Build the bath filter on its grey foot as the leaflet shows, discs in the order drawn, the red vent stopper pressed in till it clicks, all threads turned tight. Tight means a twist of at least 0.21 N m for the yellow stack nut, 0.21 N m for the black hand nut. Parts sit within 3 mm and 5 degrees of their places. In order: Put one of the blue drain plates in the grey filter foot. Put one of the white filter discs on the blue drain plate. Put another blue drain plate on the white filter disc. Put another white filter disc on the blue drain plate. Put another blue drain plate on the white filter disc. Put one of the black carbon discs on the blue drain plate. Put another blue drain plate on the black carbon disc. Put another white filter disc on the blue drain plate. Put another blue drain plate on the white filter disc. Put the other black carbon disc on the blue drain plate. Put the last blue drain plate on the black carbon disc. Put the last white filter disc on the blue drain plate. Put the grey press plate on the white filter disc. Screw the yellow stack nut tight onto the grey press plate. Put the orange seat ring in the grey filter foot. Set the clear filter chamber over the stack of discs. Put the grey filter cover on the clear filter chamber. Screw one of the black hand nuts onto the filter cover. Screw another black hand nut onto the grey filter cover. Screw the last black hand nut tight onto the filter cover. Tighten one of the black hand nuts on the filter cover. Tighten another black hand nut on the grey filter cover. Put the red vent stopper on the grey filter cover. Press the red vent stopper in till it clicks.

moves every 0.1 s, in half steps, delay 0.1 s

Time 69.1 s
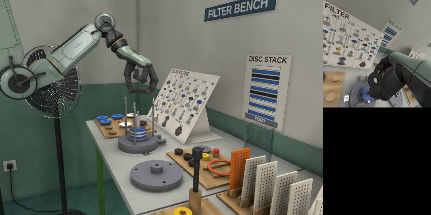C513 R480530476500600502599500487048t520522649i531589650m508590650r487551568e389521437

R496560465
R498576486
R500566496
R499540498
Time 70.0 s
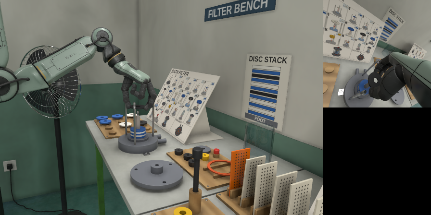C513 R479545471500600501599500486048t520522649i531589650m508590650r487551567e380522431

R500542500
R500564500
R500576500t500510499i499495499m500495499
R497564499t500503500i500498500m500498500
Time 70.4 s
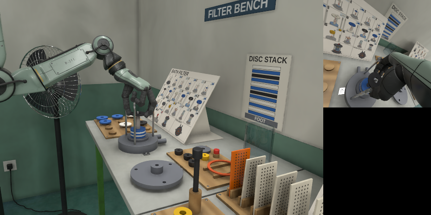C513 R479557471499600500599501486048t519522649i531589650m508590650r487551567e377522429

R500544500t501500500i500501500m500501500
R500524500t501500500
R500510500t500499500i500501500m500501500
Ri500501500m500501500
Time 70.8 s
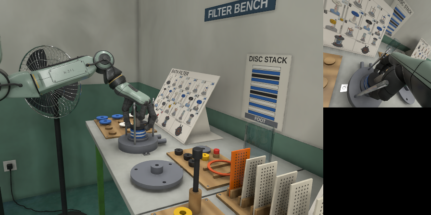C513 R479565471500600501599500486052t520520649i531590650m508592650r487551567e375522428

Rt500497500i500503500m500503500
Rt500497500i500504500m500504500
Rm500502500r500499501
R500494500t500500499r500498506
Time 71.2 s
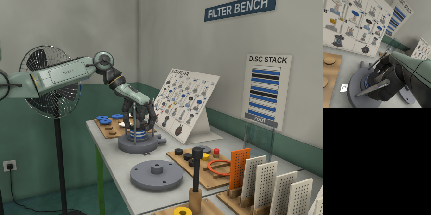C513 R479565471500600501599500486057t520517649i531593650m508595650r487551567e375522428

R500468500t500499500i499503500m500502500r500497508
R500438500r500498508
R500416500r500499506
R500402500t500499500r500500504
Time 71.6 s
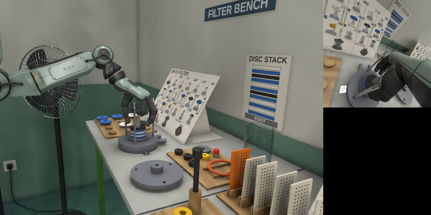C513 R479556471500600501599500486061t519516649i531596650m508597650r487548576e377522429

R500394500r500500503
R496400506
R479426528
R460460554
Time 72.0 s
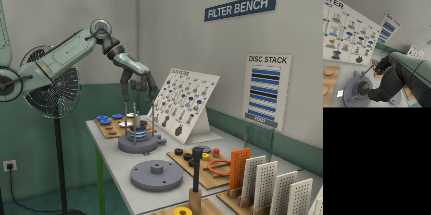C513 R478534472501600501599499486062t519515649i530596650m508597650r487548580e385522434

R447500570
R441530577
R443546576
R444552573
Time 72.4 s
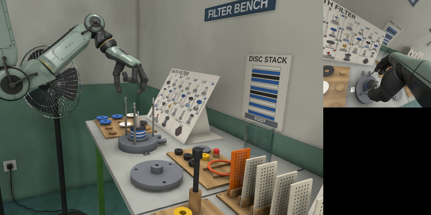C513 R467535488501600500599500486062t519515649i530596650m508597650r487548580e383522435

R445554571
R445556571
R445556571
R447556570500500500500
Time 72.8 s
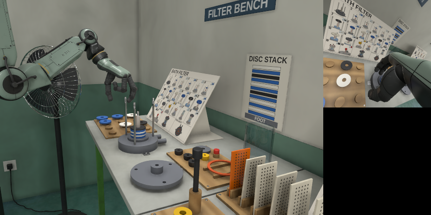C513 R455548504500600500599500486062t519515649i530596650m508597650r487548580e382522436

R447556570
R447556570
R447556570
R448554567
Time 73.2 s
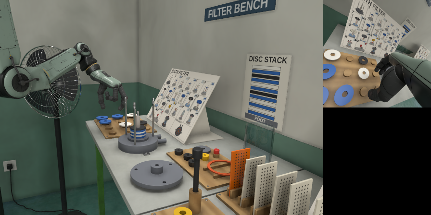C513 R443560520501600499599499486062t519515649i530596650m508597650r487548580e383521442

R455546558
R467536544
R482520525
hold
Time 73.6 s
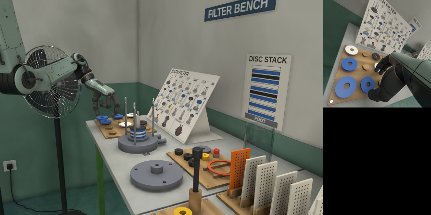C513 R434570532501600499599499486062t519515649i530596650m508597650r487548580e383520449

hold
hold
R499518498
R499534498501498502500
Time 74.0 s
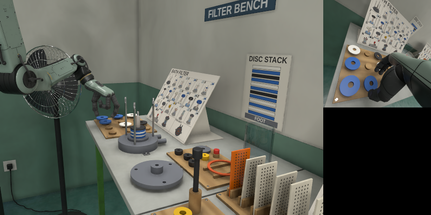C513 R434570532500600500599500486062t519515649i530596650m508597650r487548580e383520448

R499536498
R500530500t500502500i500498500m500498500
R500518500t500505500i500495500m500494500
R500508500t500509500i500491500m500491500
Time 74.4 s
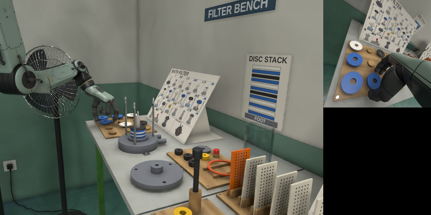C513 R434578532499600500599501487060t519516649i530596650m508596650r487548580e383520448

Rt500505500i500495500m500494500
R500502500t500504500i500495500m500494500
R500500500t500502500i500499500m500498499
R500494500t500507499i500497499m500496498r500500498
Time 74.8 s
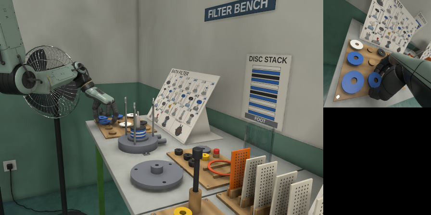C513 R434578532500600500599500487050t519520649i531589650m508590651r487548580e383520448

R501468497t501513498i500495499m500495498r500500496
R506438493
R520420474t501513498i499493499m500493499r500500496
R533416456r500500497
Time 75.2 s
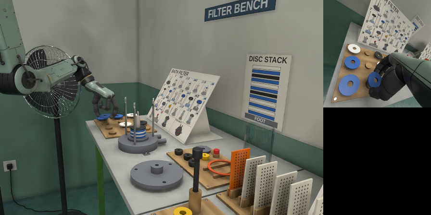C513 R436566529500600501599500487048t520522649i531589650m508590650r487548575e383521446

R544424440r500500497
R553434430r500501497
R556440427
R558444426r500501497
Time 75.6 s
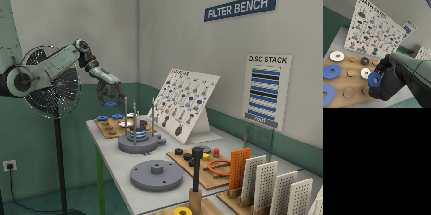C513 R447551515499600501599501487048t520522649i531589650m508589650r487549572e383521439

R560448425
R559450423r500501497
R560452421
R560454421
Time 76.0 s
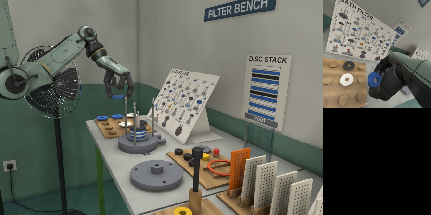C513 R460539497499600501599501487048t520522649i531589650m508589650r487550569e383522436

R560456421r500502499
R562456420
R564462419
R561476422
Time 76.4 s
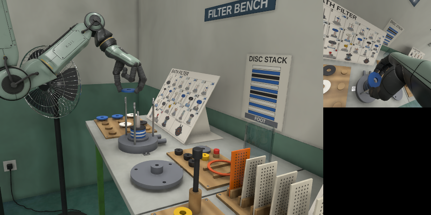C513 R473530479499600501599501487048t520522649i531589650m508589650r487552568e386521436

R543520443
R524564468
R508578488
R499568498
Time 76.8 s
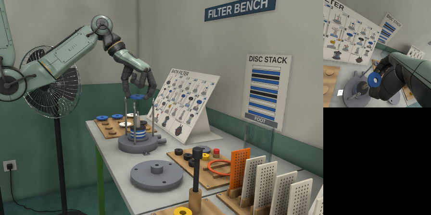C513 R479540471499600501599501487048t520522649i531589650m508589650r487552568e383522432

R498540501
R501514502
R501502502
hold
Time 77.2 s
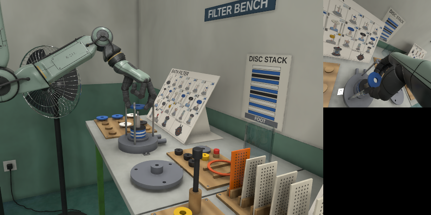C513 R479545471500600500599500487048t520522649i531589650m508589650r487552568e380522431

R498504501
R498520501
R499540498
R499560498
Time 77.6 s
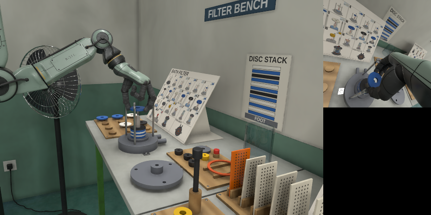C513 R479549471500600500599500487048t520522649i531589650m508589650r487552568e379522430

R500572500t500510499i500495500m500495499
R500562500t500503500i500498500m500498500
R498542501t500499500i500501500m500501500
R498522501
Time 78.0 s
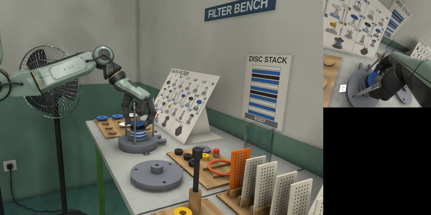C513 R479563471499600500599501487050t519520649i531589650m508590650r487552568e376522428

R500508500i500501500m500501500
R500502500t500499500i500501500m500501500
Rt500497500i500503500m500503500
Rt500496500i500504500m500504500
Rt500497500r500499502
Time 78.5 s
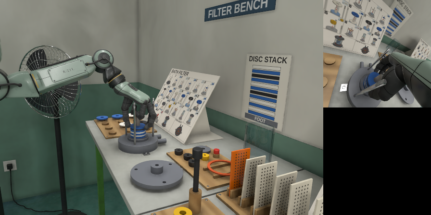C513 R479564471500600500599500487055t519518649i531592650m508593650r487552568e375522428

R500494500t500501500i500501500m500501500r500498506
R500468500t500499500i500503500m500502500
R500436500r500499506
R500410500r500499506
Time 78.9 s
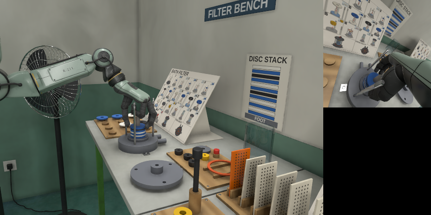C513 R479559471500600500599500487059t519517649i531595650m508596650r487550573e376522429

R500398500r500499505
R499394507r500499504
R494404518498502501500
R482454549498508501500
